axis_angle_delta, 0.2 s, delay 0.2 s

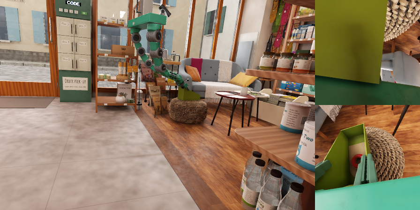R 645 -64 2, 78 0 -63, 0 -100 0, 2. L 659 63 -9, 69 0 -72, 0 100 0, 2. Base. Camera -868 -1963 380, 48 84 -24, 88 -47 8

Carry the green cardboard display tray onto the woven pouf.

right position: -0.1 0.1 -1.3; rotation: 0.48 -0.12 0.87 0.2; gripper: 0.0
left position: -0.2 0.0 -1.3; rotation: 0.19 -0.47 -0.86 0.2; gripper: 0.0
